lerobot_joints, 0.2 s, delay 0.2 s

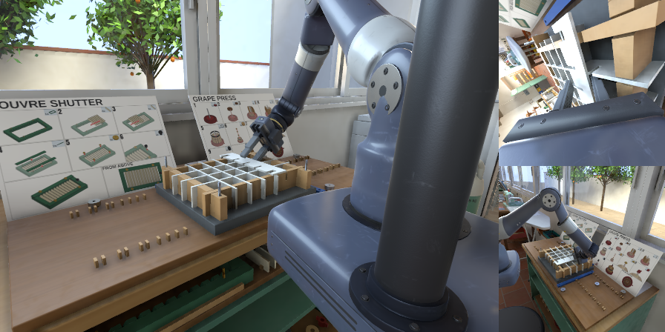R joints 14 62 72 42 80 -52, 522 34 102, -22 73 -64, 18 -62 -77, 36. Torso joints 513. Base. Camera -182 360 317, 87 -40 -29, -42 -91 2
{"j1.pos": 14.3, "j2.pos": 62.4, "j3.pos": 72.4, "j4.pos": 41.9, "j5.pos": 80.1, "j6.pos": -51.7, "grip.pos": 33, "t1.pos": 512.8, "forward.pos": 0.0, "left.pos": 0.0, "turn_left.pos": 0.0}

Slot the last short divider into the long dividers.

{"j1.pos": 13.5, "j2.pos": 61.8, "j3.pos": 73.5, "j4.pos": 42.4, "j5.pos": 79.4, "j6.pos": -51.6, "grip.pos": 33, "t1.pos": 512.8, "forward.pos": 0.1, "left.pos": 0.1, "turn_left.pos": 0.0}
